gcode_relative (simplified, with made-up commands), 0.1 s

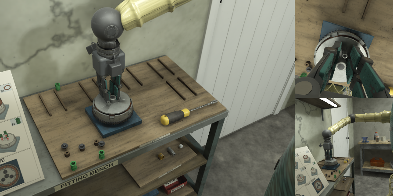R 742 -27 107, 0 -1 -100, -14 -99 1, 21. Base. Camera 105 406 747, 56 -52 -65, -64 -77 6

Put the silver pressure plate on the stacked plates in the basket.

G91 G1 X-0.5 Y0.2 Z-1.2 A0.0 B0.0 C0.0 S13.2
